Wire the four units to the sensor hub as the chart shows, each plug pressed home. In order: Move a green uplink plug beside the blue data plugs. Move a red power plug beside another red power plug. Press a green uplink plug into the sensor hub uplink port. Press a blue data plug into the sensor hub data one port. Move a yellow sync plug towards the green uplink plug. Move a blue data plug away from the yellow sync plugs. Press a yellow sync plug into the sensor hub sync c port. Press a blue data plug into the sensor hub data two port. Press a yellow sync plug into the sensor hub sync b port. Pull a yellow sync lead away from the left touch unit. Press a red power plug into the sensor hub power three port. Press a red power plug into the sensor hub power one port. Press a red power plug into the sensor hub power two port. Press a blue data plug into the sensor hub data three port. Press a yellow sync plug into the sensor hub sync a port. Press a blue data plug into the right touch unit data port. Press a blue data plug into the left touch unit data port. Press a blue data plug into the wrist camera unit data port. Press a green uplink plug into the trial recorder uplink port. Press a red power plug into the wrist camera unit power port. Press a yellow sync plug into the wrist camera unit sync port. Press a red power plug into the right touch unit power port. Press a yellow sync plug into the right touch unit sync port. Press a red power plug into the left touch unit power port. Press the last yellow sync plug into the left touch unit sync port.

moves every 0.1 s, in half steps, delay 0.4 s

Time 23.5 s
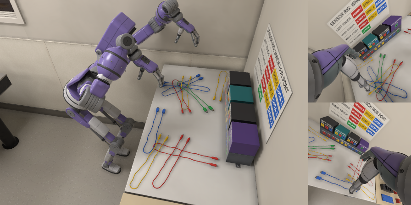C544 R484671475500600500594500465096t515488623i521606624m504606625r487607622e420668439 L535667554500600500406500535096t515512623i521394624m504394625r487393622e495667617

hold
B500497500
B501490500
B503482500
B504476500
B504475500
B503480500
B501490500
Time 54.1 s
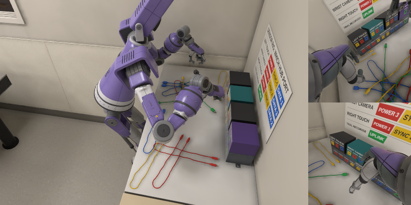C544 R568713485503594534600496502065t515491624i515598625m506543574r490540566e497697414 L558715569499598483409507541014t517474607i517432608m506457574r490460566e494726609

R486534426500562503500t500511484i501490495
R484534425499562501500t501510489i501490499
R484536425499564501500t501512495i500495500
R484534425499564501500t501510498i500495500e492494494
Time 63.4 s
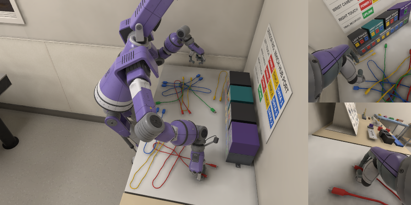C544 R544758394529594485454500411003t519533606i518557609m506545562r490543555e483673402 L558715569499598483409507541014t517474607i517432608m506457574r490460566e494726609

Rt499499500m500498508r500499505
Ri500501500m500500506r500499506
Rm500501505r500499506
Rr500499505
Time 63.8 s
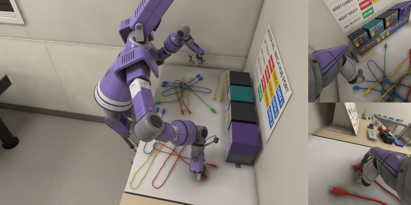C544 R544758394529594485454500411012t518527606i518564607m506544566r490541558e483673402 L558715569499598483409507541014t517474607i517432608m506457574r490460566e494726609

R500494500m500500502
R499484501m500500501r500500501
R494468503m500500501
R487452507
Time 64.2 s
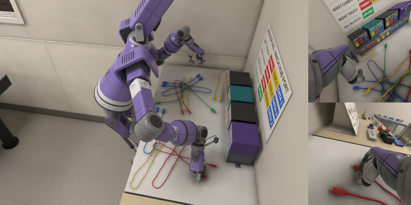C544 R544758394529594485454500411011t517528606i518565607m506544572r490540564e483673402 L558715569499598483409507541014t517474607i517432608m506457574r490460566e494726609

R480446509
R479448510
R483466509
hold
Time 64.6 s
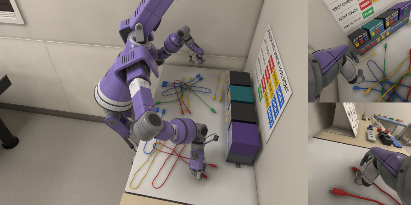C544 R543752395529594485454500411011t517528606i518565607m506544574r490540566e481669402 L558715569499598483409507541014t517474607i517432608m506457574r490460566e494726609

R499498501
hold
Rt500499500i500501500
R504492513t500498500i500502500
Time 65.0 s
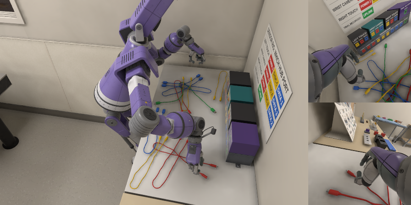C544 R539744396529594485454500411011t517529606i518565607m506544574r490540566e478663401 L557715569499598483409507541014t517474607i517432608m506457574r490460566e494726609

R510482533500502500500
R518478564500504500500
R527482592500506500500
R528490599500506500500
R528496590e558566524
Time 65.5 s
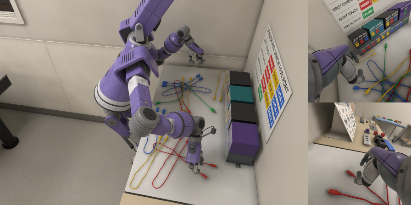C544 R540744397529594485454500411012t517528606i518566607m506544574r490540566e478663401 L558715569499598483409507541014t517474607i517432608m506457574r490460566e494726609

R526498585500504500500e561552527
R523500576e569518527
R518502566501504501500e571490525
R518498558e568478525
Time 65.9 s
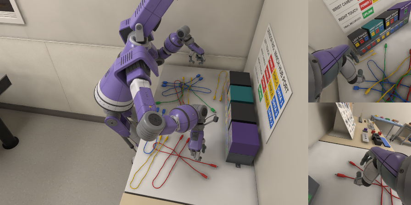C544 R544740413529594484451500413014t517527606i518567607m506544574r490540566e486674403 L558715569499599483409507541014t517474607i517432608m506457574r490460566e494726609

R517498559500502500500e568480528
R521500578500502500500e584480544
R528500599500504500500e601482563
R533498612500506500500e603484580
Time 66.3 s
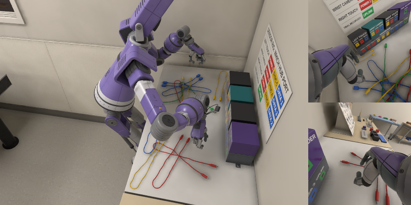C544 R549740429528594483449500414014t517527606i518567607m506544574r490540566e499679408 L558715569499599483409507541014t517474607i517432608m506457574r490460566e494726609

R533500617e601482592
R533500617501504501500e594470604
R533502620501504501500e588458616
R534500616501506501500e574450621
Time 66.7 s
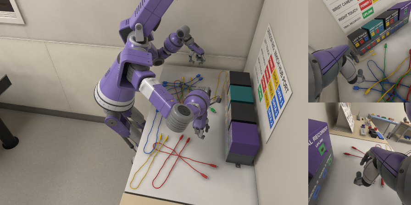C544 R555740448528594482447500415014t517527606i518567607m506544574r490540566e522674422 L558715569499599483409506541014t517474607i517432608m506457574r490460566e494726609

R534502619501506501500e562450633
R534504619e545468630
R533508617503504500500e531482630
R527516600503504500500e517504607
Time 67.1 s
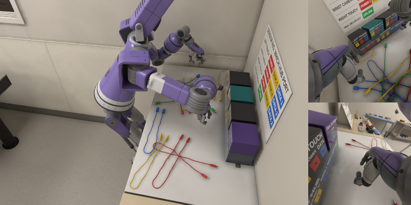C544 R562740472527594481444500417014t517527606i518567607m506544574r490540566e540666445 L558715569499599483409507541014t517474607i517432608m506457574r490460566e494726609

R524518586501504499500
R516522558
R510524535500502500500
R506518514
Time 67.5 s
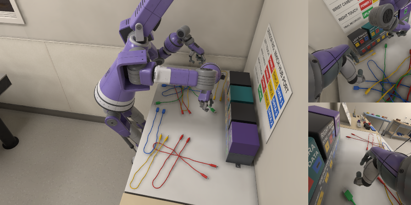C544 R568741493526595480441499419014t517527606i518567607m506544574r490540566e547662466 L558715570499599483409506541014t517474607i517432608m506457574r490460566e494726609

hold
R500502500
hold
hold
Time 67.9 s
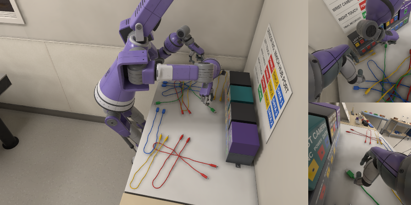C544 R572745507525595479439499421014t517527606i518567607m506544574r490540566e548667481 L558715569499599483409507541014t517474607i517432608m506457574r490460566e494726609

R504506496500502500500
R510512493500504500500
R514522489501506499500
R518530487501506499500
R518536487500506500500
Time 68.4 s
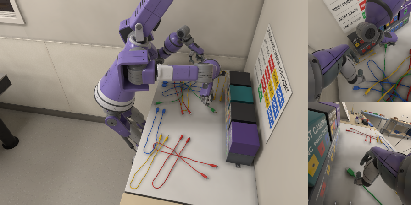C544 R572746508526594480439500421014t517527606i518567607m506544574r490540566e548667481 L558715569499598483409507541014t517474607i517432608m506457574r490460566e494726609

R514538491500504500500
R507534496
R503526497501502499500
R501518499
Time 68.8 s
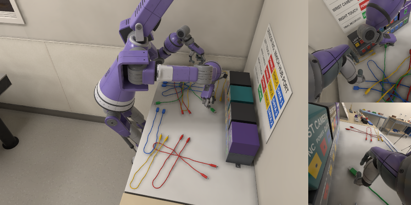C544 R575751505525595479436500424014t517527606i518567607m506544574r490540566e547672482 L558715569499598483409507541014t517474607i517432608m506457574r490460566e494726609

R500512500
R500506500
hold
R500500500
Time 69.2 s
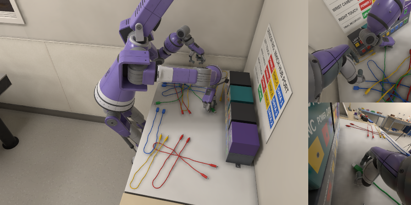C544 R577757504525595479434500425014t517527606i518567607m506544574r490540566e547675483 L558715569499598483409507541014t517474607i517432608m506457574r490460566e494726609

hold
Rt500501500i500499500
R501500501t500505500i500495500
hold
R501500501i500495500
Ri501495500
Rt500499500i500498500
